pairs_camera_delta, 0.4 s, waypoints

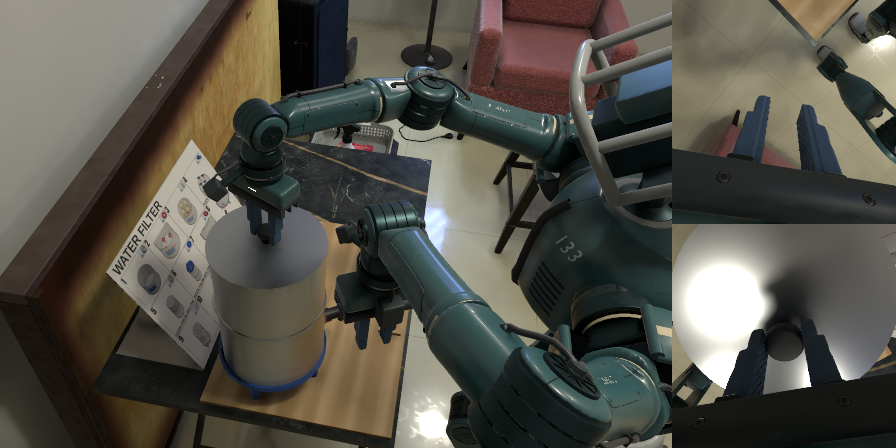R -116 13 1001, -4 73 68, -80 -43 41, 30. L 53 159 858, -5 74 67, 95 -17 26, 26. Base. Camera 1836, 3 -73 -69

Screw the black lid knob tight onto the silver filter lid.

R: position x=+1 y=+0 z=+0 rotation rx=-0.1 ry=+1.7 rz=+1.8 grip=-30 | L: position x=+0 y=+0 z=+0 | base forward=+0 left=+0 turn_left=+0.0
